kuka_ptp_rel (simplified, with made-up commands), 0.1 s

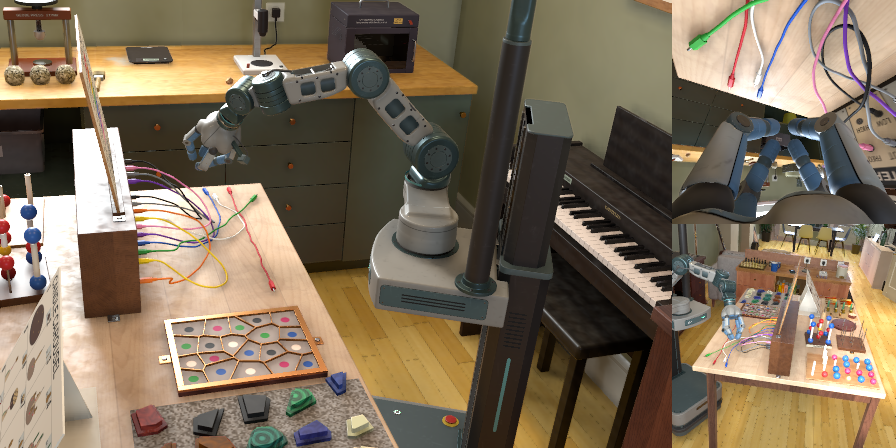R joints 83 -107 36 76 40 38 -22, 641 -120 134, 51 -33 -79, 86 29 43, 23, tips 0 -21 157, 21 0 158, 0 21 158, -21 0 157. Torso joints 553. Base. Camera 37 1670 925, 12 -88 -45, -98 -17 7

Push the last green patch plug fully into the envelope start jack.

PTP_REL {A1 -1.22, A2 0.51, A3 0.46, A4 -0.23, A5 2.95, A6 1.56, A7 2.23}
